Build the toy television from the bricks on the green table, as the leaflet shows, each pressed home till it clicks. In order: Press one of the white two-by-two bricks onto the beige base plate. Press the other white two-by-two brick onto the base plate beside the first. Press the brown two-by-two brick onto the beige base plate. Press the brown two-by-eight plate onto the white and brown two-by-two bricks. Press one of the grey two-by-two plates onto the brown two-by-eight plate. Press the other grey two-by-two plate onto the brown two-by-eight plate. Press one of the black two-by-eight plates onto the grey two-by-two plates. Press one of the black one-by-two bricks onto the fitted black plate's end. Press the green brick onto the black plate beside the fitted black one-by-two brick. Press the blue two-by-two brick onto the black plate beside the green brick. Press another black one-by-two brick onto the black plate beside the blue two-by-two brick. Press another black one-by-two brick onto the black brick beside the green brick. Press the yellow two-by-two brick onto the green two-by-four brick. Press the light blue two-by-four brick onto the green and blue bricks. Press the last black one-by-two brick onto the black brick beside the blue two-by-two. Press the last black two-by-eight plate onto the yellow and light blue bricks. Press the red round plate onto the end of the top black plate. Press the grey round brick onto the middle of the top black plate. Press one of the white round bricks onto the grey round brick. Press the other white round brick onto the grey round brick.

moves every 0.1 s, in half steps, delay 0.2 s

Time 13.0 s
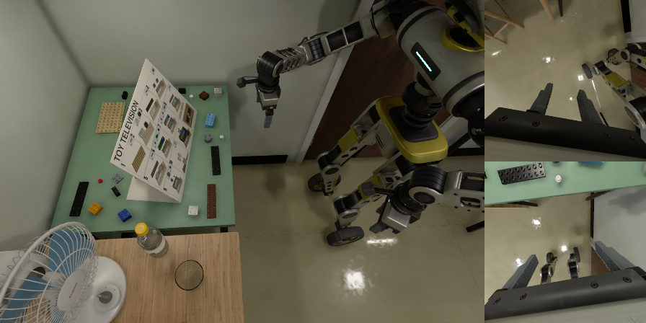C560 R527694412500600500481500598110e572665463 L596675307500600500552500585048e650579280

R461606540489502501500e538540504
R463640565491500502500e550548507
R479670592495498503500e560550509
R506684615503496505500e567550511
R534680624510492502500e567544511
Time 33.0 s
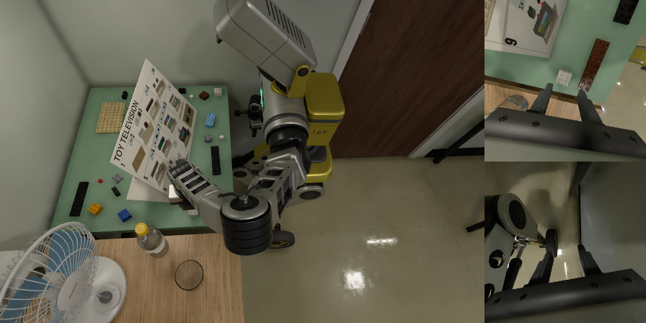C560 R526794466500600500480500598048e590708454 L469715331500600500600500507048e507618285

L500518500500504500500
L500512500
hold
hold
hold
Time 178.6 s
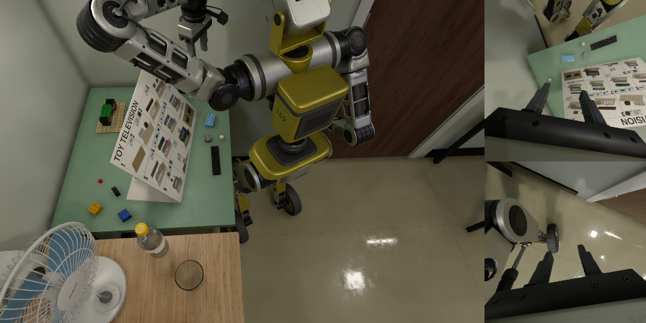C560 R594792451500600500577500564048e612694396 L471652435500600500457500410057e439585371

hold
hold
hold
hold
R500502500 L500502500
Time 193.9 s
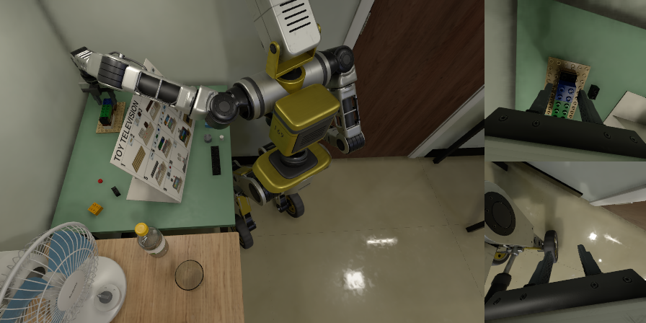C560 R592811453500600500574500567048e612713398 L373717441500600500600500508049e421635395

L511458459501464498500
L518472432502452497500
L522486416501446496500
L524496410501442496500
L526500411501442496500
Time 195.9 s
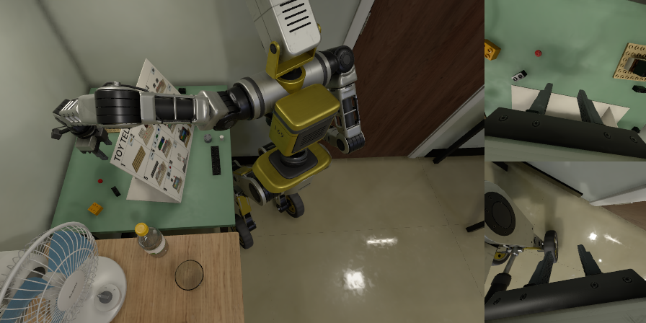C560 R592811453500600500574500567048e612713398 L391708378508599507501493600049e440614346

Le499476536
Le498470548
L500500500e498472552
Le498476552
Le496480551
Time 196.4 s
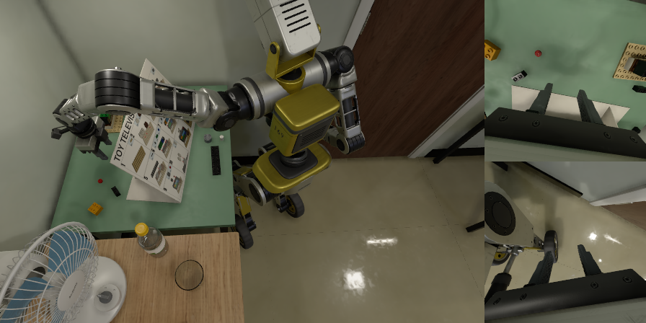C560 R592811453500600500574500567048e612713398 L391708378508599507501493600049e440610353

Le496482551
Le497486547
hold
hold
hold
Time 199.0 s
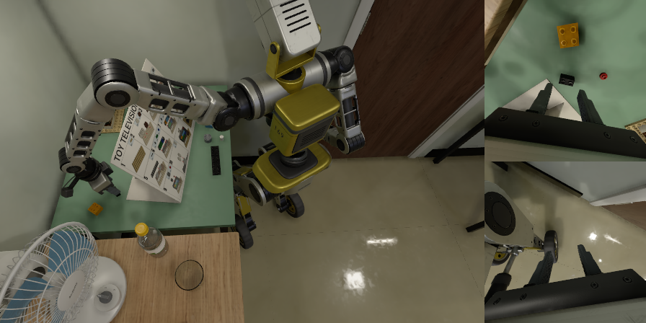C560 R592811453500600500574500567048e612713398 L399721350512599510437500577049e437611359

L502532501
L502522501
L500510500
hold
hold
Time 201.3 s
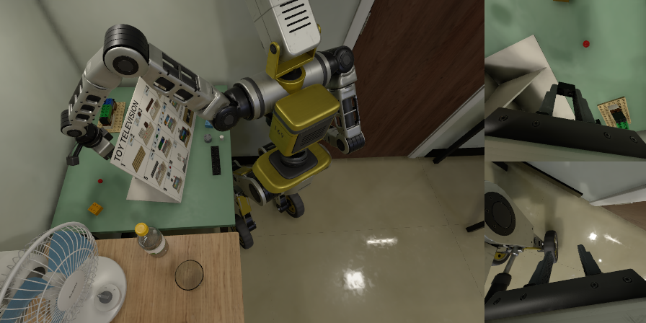C560 R592811453500600500574500567048e612713398 L399705374509599513419500558031e443600372

L478478604502474501500e495502511
L474482604502472501500e488506524
L471486604500472500500e482512533
L470488606500474500500e479518541
L468492605503474500500e476522544
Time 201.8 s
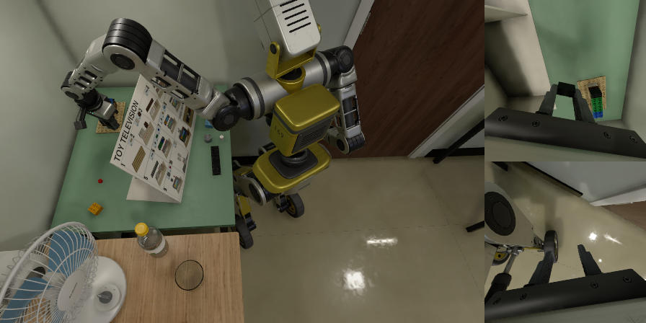C560 R592811453500600500574500567048e612713398 L393699403505599515407500537031e444599375

L465494602503472500500e471530541
L461498602502472501500e465538539
L455504600502474501500e463548543
L453510596502474501500e461558546
L453522584500474500500e462566544
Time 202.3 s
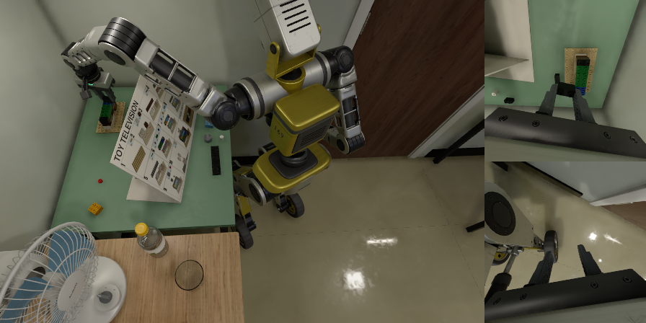C560 R592811453500600500574500567048e612713398 L383697431502599516401500513031e436606387

L456534570500478500500e464572541
L470544543502484501500e471560524
L486548517502488501500e479542505
L495540504e487526498
L497528500e492516497
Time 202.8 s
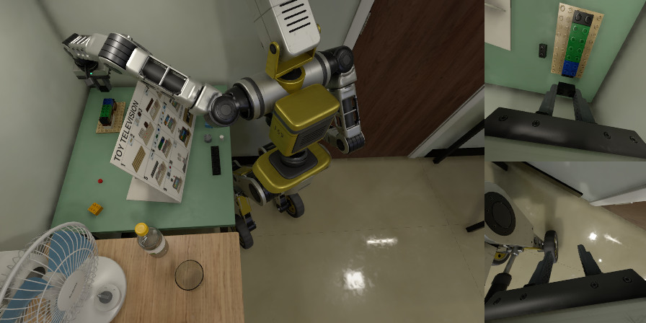C560 R592811453500600500574500567048e612713398 L373705449499599516400500493031e427623399

L500514500
hold
hold
hold
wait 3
L500512500
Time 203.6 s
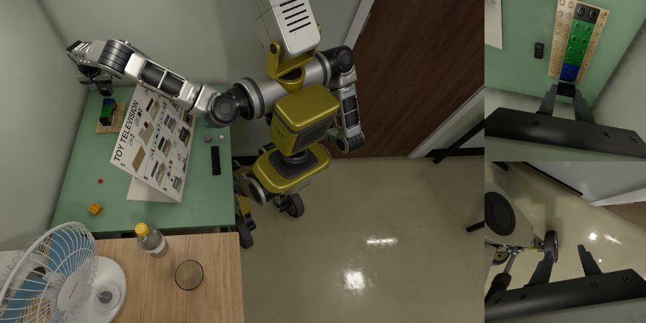C560 R592811453500600500574500567048e612713398 L372710449498599517400500491031e425627398

L498522499
L498524499
L498520499
L501514498
L501510498
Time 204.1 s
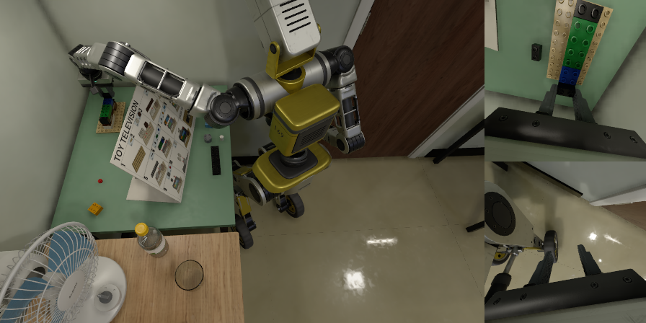C560 R592811453500600500574500567048e612713398 L372715449498599517400500491031e424630399

L500506500
L500508500
L500510500
L500514500
L500516500
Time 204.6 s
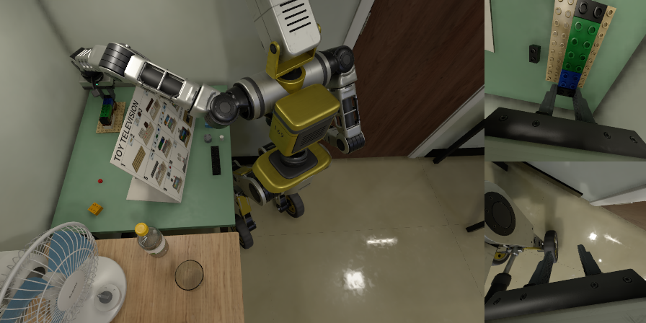C560 R592811453500600500574500567048e612713398 L372717449498599517400500491031e424631399

L500514500
hold
hold
L498508499
L498502499
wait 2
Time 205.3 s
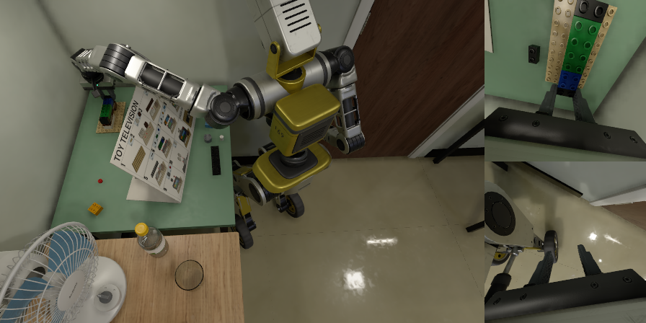C560 R592811453500600500574500567048e612713398 L372718449498599517400500492031e423631400

L500500500500500500518
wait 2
L500500500
L500498500
L500482500
L501468498500502500500
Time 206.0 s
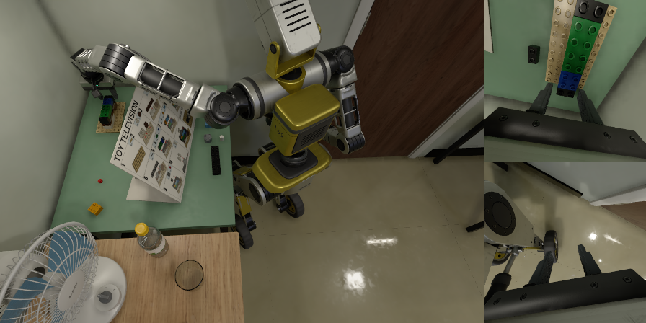C560 R592811453500600500574500567048e612713398 L372718449499599517400500492049e423631399

L503464500500516503500
L507470497499532504500
L516482494499546504500
L524492490497556505500
L531500487497558505500
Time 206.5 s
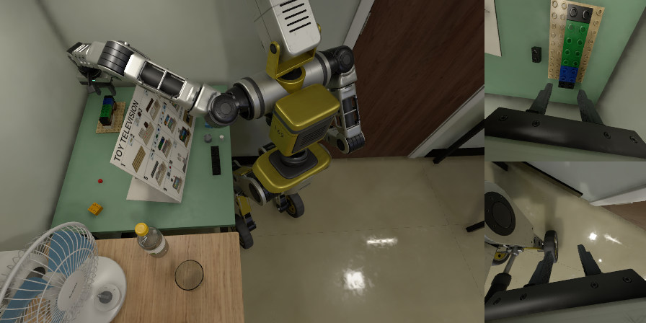C560 R592811453500600500574500567048e612713398 L373711449499599517400498504049e424627397

L531504487497558505500
L529506486497558505500
L531506487495560507500
L532506486495560507500
L530508485494558505500e499498480
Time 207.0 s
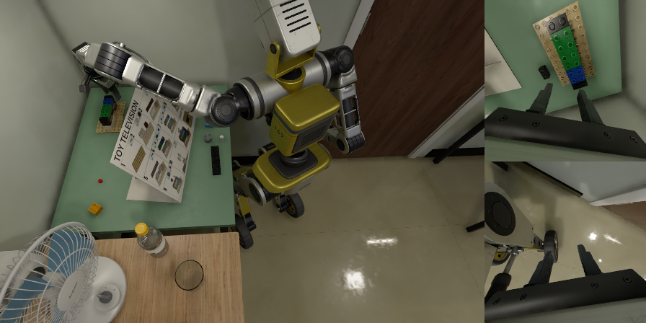C560 R592811453500600500574500567048e612713398 L381711445502599513417494555049e424624391

L527508485492558504500e499500484
L527510485491558506500e500498490
L525514488491554506500
L518518491492550504500
L509520494493540503500
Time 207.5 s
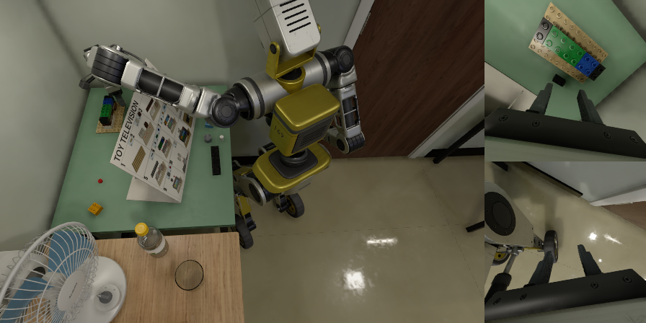C560 R592811453500600500574500567048e612713398 L390713441502600505464496593049e425623387

L502518497496528502500
L501516498497516500500
L501516498
L500510500
hold
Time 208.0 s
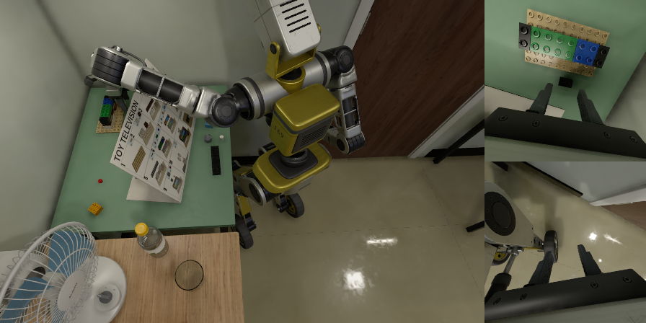C560 R592811453500600500574500567048e612713398 L391718440500600500492500600049e424625388

hold
L500514503
L502530504
L502538504
L502538501
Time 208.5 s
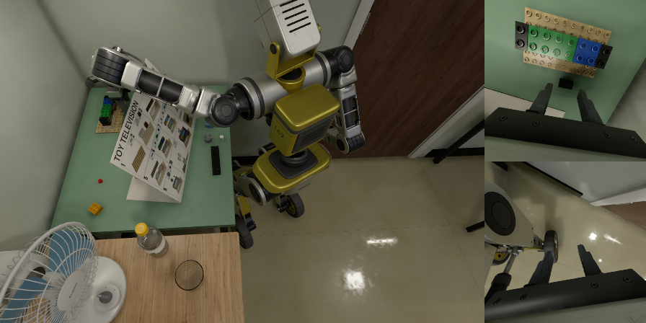C560 R592811453500600500574500567048e612713398 L391720440500600500492500600049e424626389

L500532500
L500524500
L500512500
hold
hold
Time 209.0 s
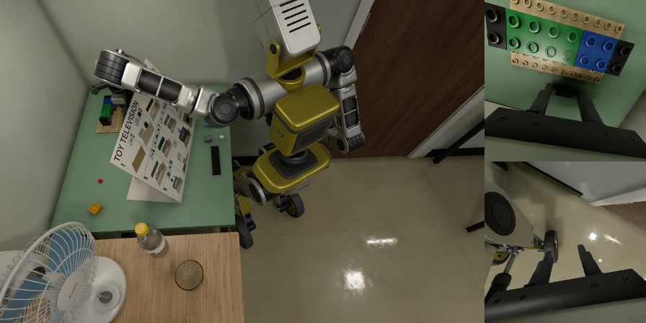C560 R592811453500600500574500567048e612713398 L392729441500600500492500600049e422630392

L501500498500500500460
L501500498500500500460
L500500500500500500463
hold
hold
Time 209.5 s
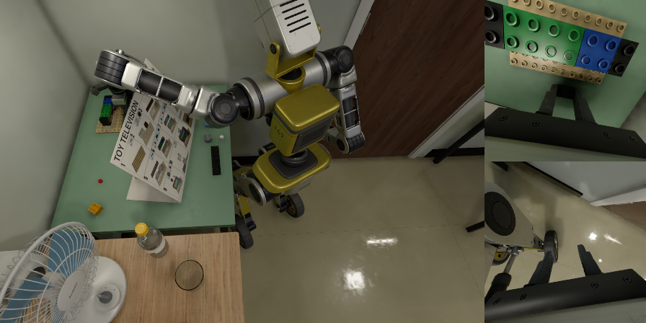C560 R592811453500600500574500567048e612713398 L392729440500600500492500600031e422630392

hold
L500484500
L500466500499498502500
L498456499500486500500
L498456499500472500500
L496452495500458500500
L494446491500450500500
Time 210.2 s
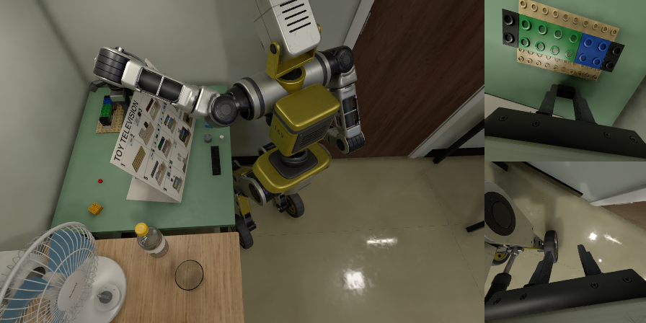C560 R592811453500600500574500567048e612713398 L392723440500600500487500599031e423627391

L489446485500444500500
L485450482500444500500
L480452479500444500500e506486475
L477456474500444500500e501496467
L471464468500442500500e502494472
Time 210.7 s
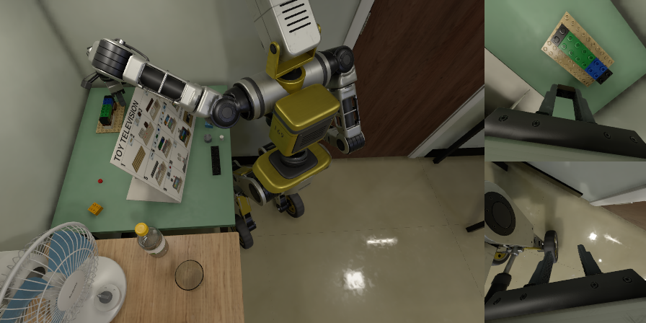C560 R592811453500600500574500567048e612713398 L389709437500600500444500583031e427618387

L469470464500444500500
L466478462500444500500
L464490458500444500500
L465504459500444500500
L469516464500446500500
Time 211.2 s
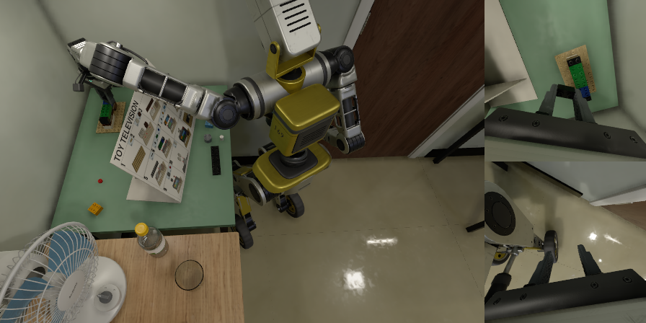C560 R592811453500600500574500567048e612713398 L381700427500600501407499537031e428616380

L478526475500454500500
L488530486500464500500
L496532495500478500500
L498532499500490500500
L500528500500496500500
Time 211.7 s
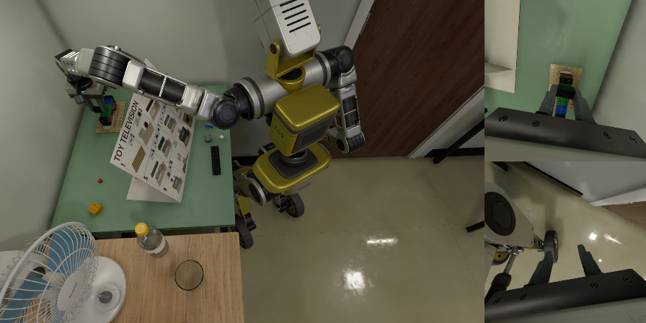C560 R592811453500600500574500567048e612713398 L375704420500600501400500497031e427619380

L502522501
L502512501
hold
hold
hold
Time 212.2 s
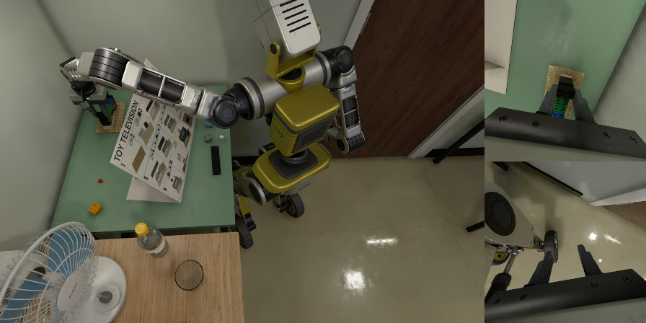C560 R592811453500600500574500567048e612713398 L375711420500600501400500492031e425621382

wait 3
L500504500
L499508502503500500500
L499510502
L500508500
L500510500
L500514500
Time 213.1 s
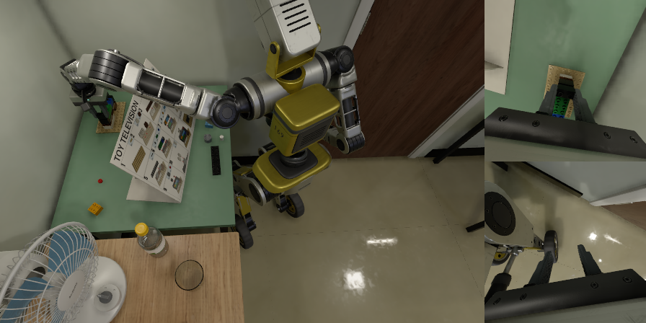C560 R592811453500600500574500567048e612713398 L375713420500600502400500492031e425622381

L500514500
L500514500
hold
hold
L500508500
L500504500
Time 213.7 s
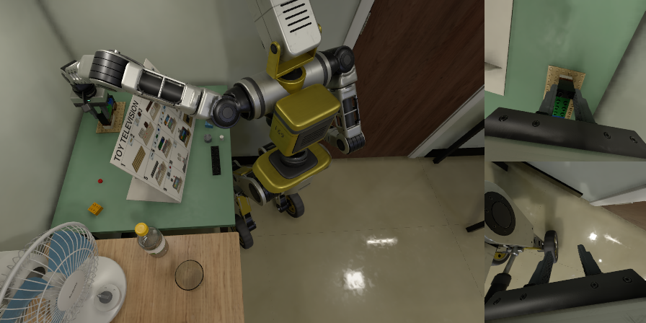C560 R592811453500600500574500567048e612713398 L375713420500600502400500492031e425623382

L500502500
hold
hold
L500502500500500500518
hold
hold
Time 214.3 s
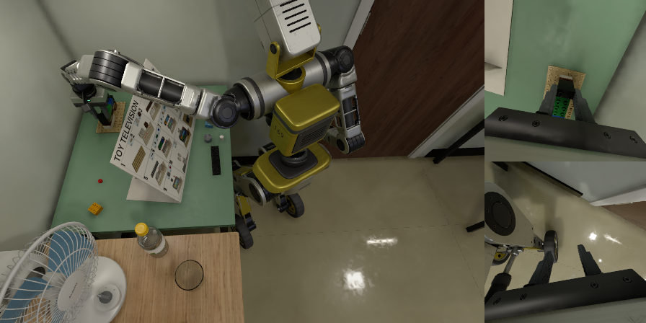C560 R592811453500600500574500567048e612713398 L375713420500600502400500492035e425622382

hold
L500490500
L500474500
L500460493500496500500
L503450478500488500500
L507458449500480500500
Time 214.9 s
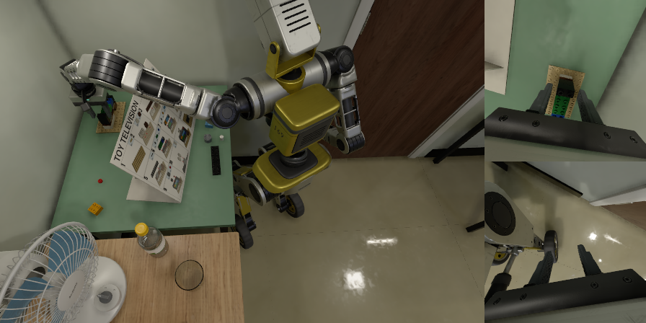C560 R592811453500600500574500567048e612713398 L375710420500600502400500491049e426620380

L508476418500474500500
L509496399498470499500
L511506393498468499500
L512508392498466499500
L512510392498466499500
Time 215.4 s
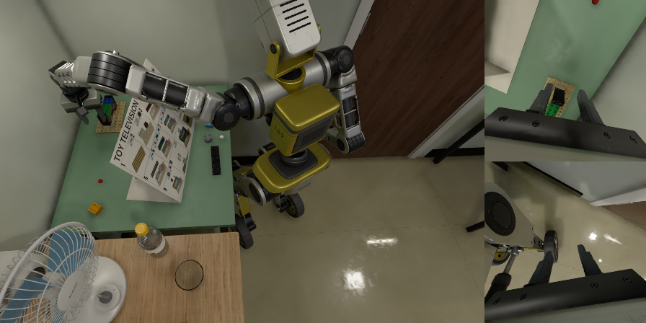C560 R592811453500600500574500567048e612713398 L376703404500600502404500472049e431614369

L512512392498468499500
L512512392500468500500
L512510392498468499500
L512510392498468499500
L509512392497468500500e518504464
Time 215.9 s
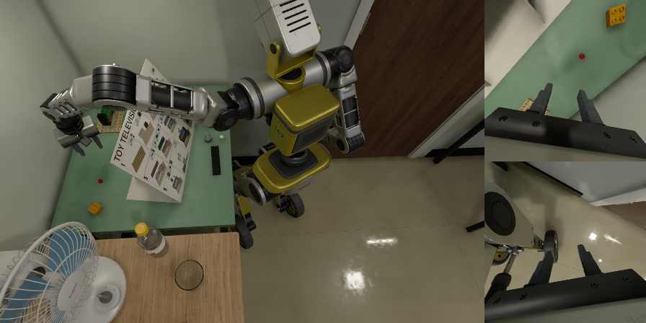C560 R592811453500600500574500567048e612713398 L380706374500600502417501444049e438611355

L511514393497468500500
L512518396498470499500
L510522405498472499500
L508530425498474499500
L505536450497480500500
